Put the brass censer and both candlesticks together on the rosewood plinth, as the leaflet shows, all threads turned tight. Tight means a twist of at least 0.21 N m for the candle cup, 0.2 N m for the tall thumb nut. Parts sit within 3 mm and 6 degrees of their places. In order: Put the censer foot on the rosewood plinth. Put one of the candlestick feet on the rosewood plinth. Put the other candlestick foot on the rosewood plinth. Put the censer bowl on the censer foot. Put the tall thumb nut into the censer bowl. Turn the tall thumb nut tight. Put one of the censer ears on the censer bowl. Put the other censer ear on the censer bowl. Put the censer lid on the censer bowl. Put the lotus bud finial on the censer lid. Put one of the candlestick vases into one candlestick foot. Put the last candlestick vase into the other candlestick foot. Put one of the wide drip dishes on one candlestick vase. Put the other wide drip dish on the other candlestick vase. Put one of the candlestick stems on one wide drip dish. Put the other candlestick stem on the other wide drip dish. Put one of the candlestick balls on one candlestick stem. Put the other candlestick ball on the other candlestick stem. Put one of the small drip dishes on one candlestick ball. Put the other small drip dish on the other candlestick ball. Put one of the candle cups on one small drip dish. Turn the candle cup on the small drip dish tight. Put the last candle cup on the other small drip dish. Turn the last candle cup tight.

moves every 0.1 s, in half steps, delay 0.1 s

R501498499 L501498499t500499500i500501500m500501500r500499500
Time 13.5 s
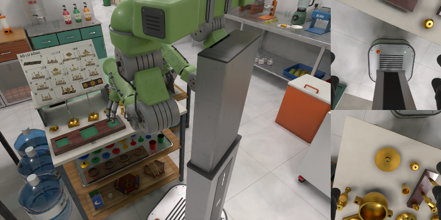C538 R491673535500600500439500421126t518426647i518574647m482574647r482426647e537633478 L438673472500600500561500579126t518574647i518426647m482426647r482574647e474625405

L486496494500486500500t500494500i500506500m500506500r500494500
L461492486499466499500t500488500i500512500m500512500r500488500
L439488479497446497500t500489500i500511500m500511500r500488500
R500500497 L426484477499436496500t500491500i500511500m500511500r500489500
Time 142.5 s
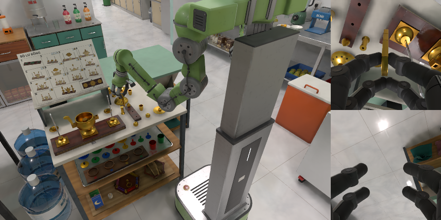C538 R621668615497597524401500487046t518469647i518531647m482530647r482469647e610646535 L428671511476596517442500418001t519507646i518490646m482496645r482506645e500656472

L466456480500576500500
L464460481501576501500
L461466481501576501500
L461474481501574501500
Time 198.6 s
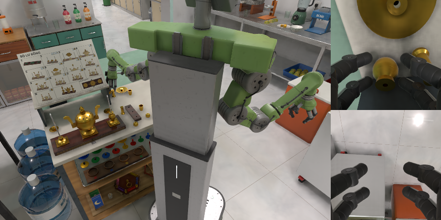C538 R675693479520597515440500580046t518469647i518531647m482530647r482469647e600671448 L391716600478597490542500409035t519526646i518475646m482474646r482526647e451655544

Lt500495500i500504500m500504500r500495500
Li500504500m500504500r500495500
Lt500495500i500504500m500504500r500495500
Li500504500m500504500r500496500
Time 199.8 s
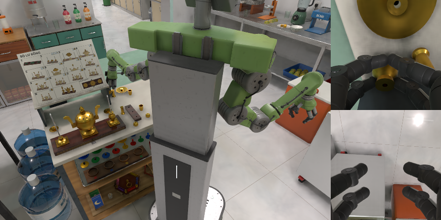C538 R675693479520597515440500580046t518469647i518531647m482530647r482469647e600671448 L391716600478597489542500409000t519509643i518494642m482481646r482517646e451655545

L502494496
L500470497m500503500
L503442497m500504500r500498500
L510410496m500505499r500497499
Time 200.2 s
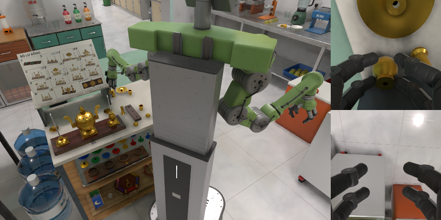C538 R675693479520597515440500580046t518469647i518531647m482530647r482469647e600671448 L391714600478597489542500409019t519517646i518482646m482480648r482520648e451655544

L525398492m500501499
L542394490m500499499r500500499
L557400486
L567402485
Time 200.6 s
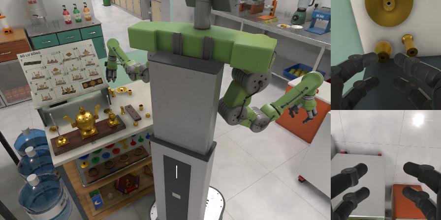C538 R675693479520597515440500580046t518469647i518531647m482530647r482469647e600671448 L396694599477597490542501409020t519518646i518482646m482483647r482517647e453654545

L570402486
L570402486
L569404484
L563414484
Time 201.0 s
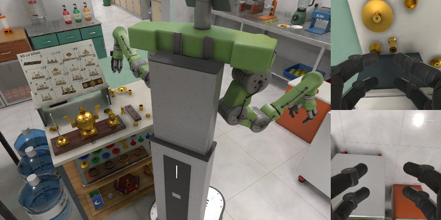C538 R675693479520597514440500580046t518469647i518531647m482530647r482469647e600671448 L410675597477597491542501409020t519518646i518482646m482482646r482518646e460646543

L553426485
L540442488
L530458492
L517478495
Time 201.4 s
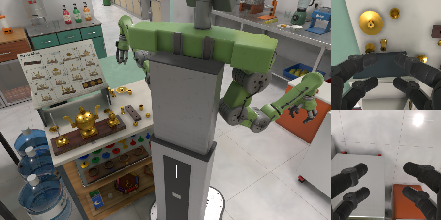C538 R676693478520597515440500580046t518469647i518531647m482530647r482469647e600671448 L421659595477597490542501409020t519518646i518482646m482482646r482518646e467629538

hold
L500498497
hold
R500498497 L500496497
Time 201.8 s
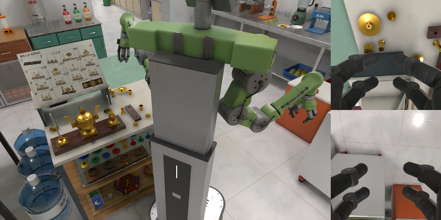C538 R675693479520597515440500580046t518469647i518531647m482530647r482469647e600671448 L423657595478597489542500409020t519518646i518482646m482482646r482518646e469626538

R500490497e500490500 L500488497e500486500
R500474497e500474500 L500472497e500472500
R500456497e500458500 L500454497e500456500
R500446497e501448501 L500446497e500448500
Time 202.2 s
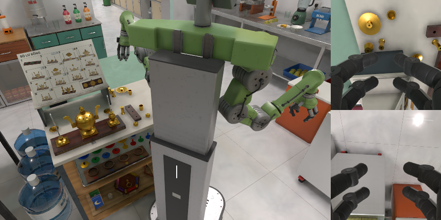C538 R676689479520597515440500580046t518469647i518531647m482530647r482469647e600668448 L423653595478597490542500409020t519518646i518482646m482482646r482518646e469623538

R500442497e503446500 L499442496e500444500
R500448497e501448501 L500446497e500448500
R500456497e500454500 L500452497e500454500
R500470497e497466500 L500468497e500470500
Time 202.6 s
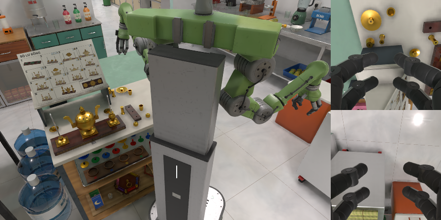C538 R675678478520597515440500580046t518469647i518531647m482530647r482469647e601657448 L423642595478597490542500409020t519518646i518482646m482482646r482518646e469611538

hold
Re500496500 Le500498500
hold
hold
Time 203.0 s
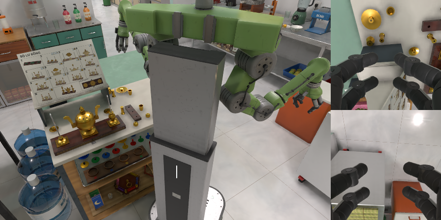C538 R675675478520597515440500580046t518469647i518531647m482530647r482469647e600653448 L423639595478597489542500409020t519518646i518482646m482482646r482518646e469608537

hold
B499500501
B491498507
B479495518
B465491530
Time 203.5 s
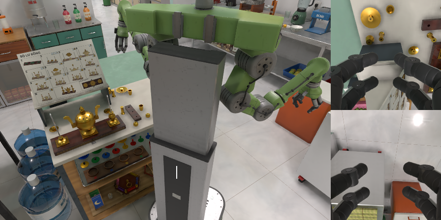C538 R675675479519597514439500579046t518469647i518531647m482530647r482469647e600653448 L421640593478597489543499410020t519518646i518482646m482482646r482518646e468608536

B453489540
B444486547
B438484552
B437483554
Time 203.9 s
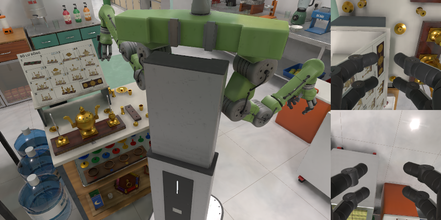C538 R665675475518597517430500571046t518469647i518531647m482530647r482469647e595653437 L399639558479597487554500416020t519518646i518482646m482482646r482518646e454607511

B437484553
B443485549
R504502504 B450487543
B459489536
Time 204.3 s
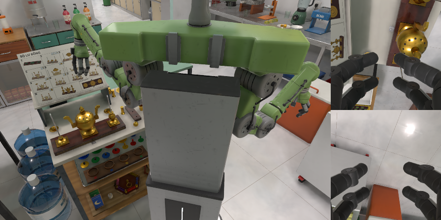C538 R654675470515597520420500560046t518469647i518531647m482530647r482469647e591653422 L379639512482597484565500424020t519518646i518482646m482482646r482518646e440608474

B471493525
B485497513
hold
hold
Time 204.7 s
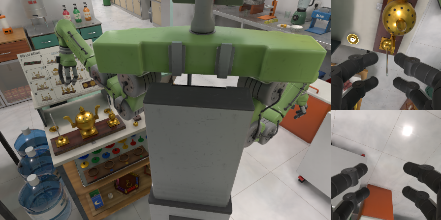C538 R650675466514597521417500555046t518469647i518531647m482530647r482469647e589653414 L373638491483597483570500429020t519518646i518482646m482482646r482518646e435608454

hold
hold
hold
hold
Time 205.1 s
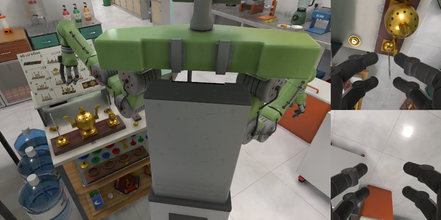C538 R650675469514597520417500555046t518469647i518531647m482530647r482469647e589653415 L373639494483597482570499428020t519518646i518482646m482482646r482518646e435608455

L502496493
hold
hold
hold
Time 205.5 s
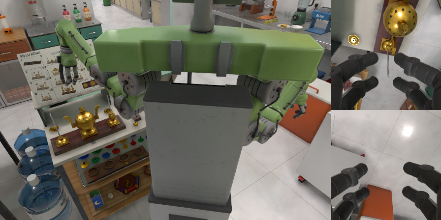C538 R650675468514597520417500555046t518469647i518531647m482530647r482469647e589653414 L373639493483597483570500429020t519518646i518482646m482482646r482518646e435608454

L495500491500530500500
L488500481500558500500
L471504470500572500500
L457508466500574500500
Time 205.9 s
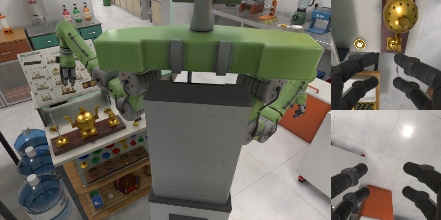C538 R650675468514597520417500555046t518469647i518531647m482530647r482469647e589653414 L371640492479597488549500413020t519518646i518482646m482482646r482518646e436610452

L447510464500574500500
L445512463501574501500
L447512456501574501500
L455512449500574500500e484506461
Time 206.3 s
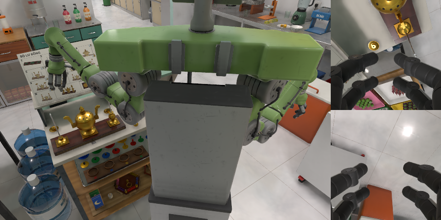C538 R650675468514597520417500555046t518469647i518531647m482530647r482469647e589653414 L360642484475597501498500400020t519518646i518482646m482482646r482518646e433615446

L464508441500572500500e485506459
L473510436500574500500e488508457
L480510432501574501500e488510457
L484508434501574501500e487504458
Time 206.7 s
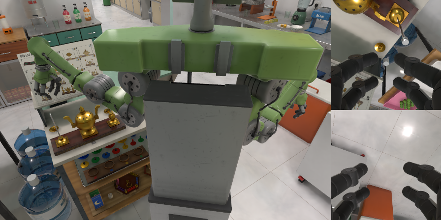C538 R650675468514597520417500555046t518469647i518531647m482530647r482469647e589653414 L353644473479597513448500415020t519518646i518482646m482482646r482518646e430617438

L489510443500574500500e484498466
Re500500500 L490510455500572500500e482486473
L490522471500568500500
L493536483500560500500
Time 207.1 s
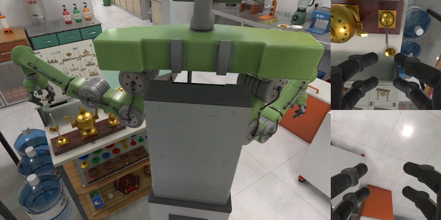C538 R650675468514597520417500555046t518469647i518531647m482530647r482469647e589653414 L351647463488597522413501452020t519518646i518482646m482482646r482518646e427616430

L498542491500540500500
L500540497500520500500
L503526500500508500500
hold
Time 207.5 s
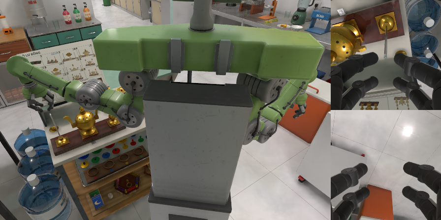C538 R650675468514597520417500555046t518469647i518531647m482530647r482469647e589653414 L350655461495597524403501475020t519518646i518482646m482482646r482518646e425617428

hold
hold
L523500514
L545502532e531526510
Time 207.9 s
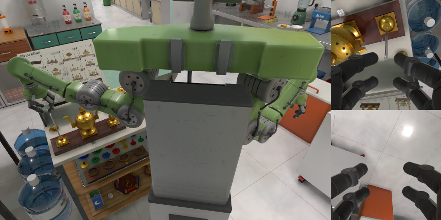C538 R650675468514597520417500555046t518469647i518531647m482530647r482469647e589653414 L352656463495597524403501476020t519518646i518482646m482482646r482518646e426619429

Re501502501 L568504552499498501500e544540517
L584504564
L592502571500498500500
L592504571
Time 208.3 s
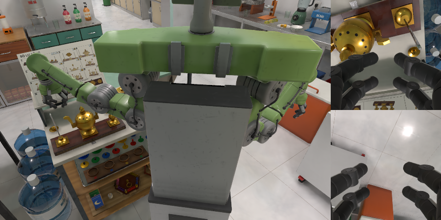C538 R650675468514597520417500555046t518469647i518531647m482530647r482469647e589653414 L367657476493597524403500474020t519518646i518482646m482482646r482518646e437626433

L591506569501498499500
L589506570
L589506570500498500500
L587506567
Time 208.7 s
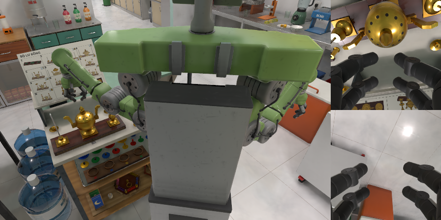C538 R650675468514597520417500555046t518469647i518531647m482530647r482469647e589653414 L383658489493597524404499473020t519518646i518482646m482482646r482518646e445630435

L579506561
L568504552500498497500
L554502540
L538502528
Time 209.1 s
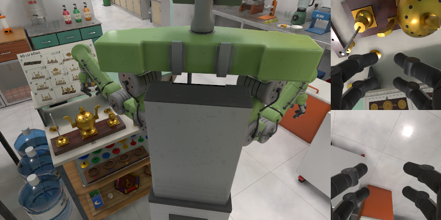C538 R650675468514597520417500555046t518469647i518531647m482530647r482469647e589653414 L399660503493597523404499471020t519518646i518482646m482482646r482518646e452633439

L519500515
L507500505
hold
hold
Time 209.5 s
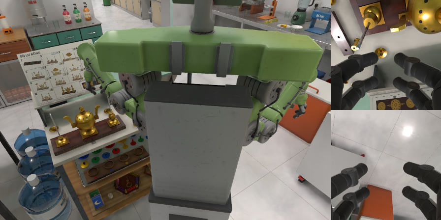C538 R650675468514597520417500555046t518469647i518531647m482530647r482469647e589653414 L402660505493597523404500472020t519518646i518482646m482482646r482518646e453633440

hold
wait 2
L497500497
hold
hold
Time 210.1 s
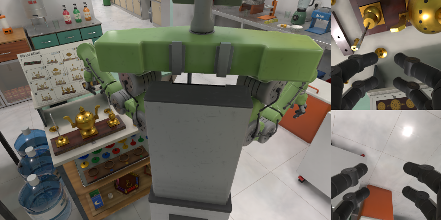C538 R650675468514597520417500555046t518469647i518531647m482530647r482469647e589653414 L402660505493597523404500472020t519518646i518482646m482482646r482518646e453633440

hold
B502500498
B509502492
B520504483
B531506474
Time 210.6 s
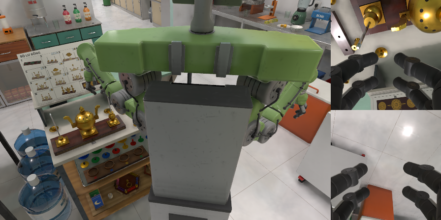C538 R651675467514597520417500556046t518469647i518531647m482530647r482469647e589653415 L402660507493597524404500472020t519518646i518482646m482482646r482518646e453633442

L501504510499500501500 B541507467
B549508461
B554509456
B557509453
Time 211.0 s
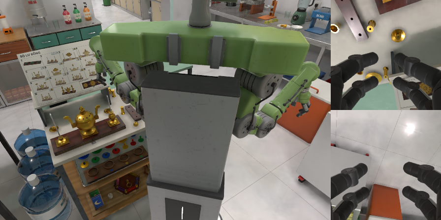C538 R657675472516597519422500563046t518469647i518531647m482530647r482469647e591653425 L413660533495597524402500481020t519518646i518482646m482482646r482518646e458634463

B557509452
B556509454
B552508456
L500498494 B547508461
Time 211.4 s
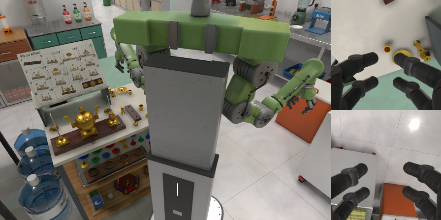C538 R667675477518597517432500573046t518469647i518531647m482530647r482469647e596653439 L434660570498597524400499495020t519518646i518482646m482482646r482518646e469633495

B539507467
B531506475
B520503484
B509501493
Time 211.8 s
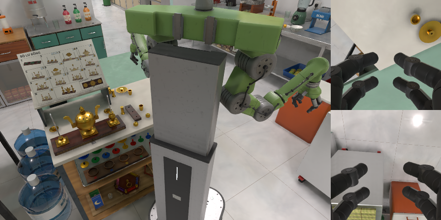C538 R676675480519597514439500580046t518469647i518531647m482530647r482469647e601653449 L454661597500597524400499505020t519518646i518482646m482482646r482518646e481633518

hold
hold
hold
hold
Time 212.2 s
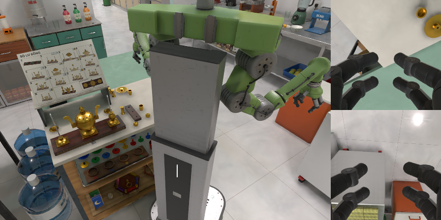C538 R676675479520597515440500580046t518469647i518531647m482530647r482469647e601653449 L455660597501597524400499505020t519518646i518482646m482482646r482518646e481634519

hold
hold
hold
hold
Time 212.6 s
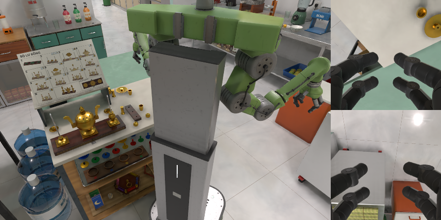C538 R676675480520597514440500580046t518469647i518531647m482530647r482469647e601653449 L455660598501597524400499506020t519518646i518482646m482482646r482518646e481634519

hold
R500502497 L500502497
R500516500e501516501 L500516500e501516501
R500534500e500532500 L500532500e500532500
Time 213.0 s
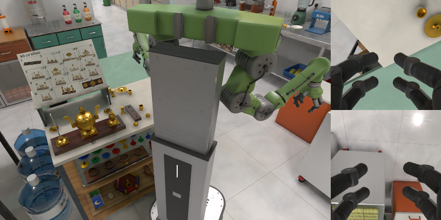C538 R676675479520597515440500580046t518469647i518531647m482530647r482469647e601653449 L455660598501597524400499506020t519518646i518482646m482482646r482518646e481634519

R500548500e499546499 L499548499e500546500
R500552497e499550499 L499552499e501550499
R499550496e500550500 L500550497e500550500
R499542496e500546500 L500542497e500546500
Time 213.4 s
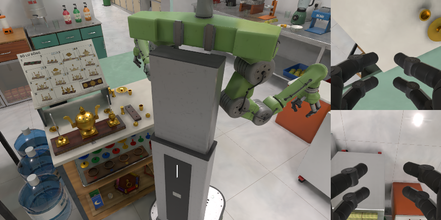C538 R676684480519597515440500580046t518469647i518531647m482530647r482469647e601662449 L455670598501597524400499506020t519518646i518482646m482482646r482518646e481642519

R499530499e504538502 L500530497e500538503
L499514499
R500502500
hold
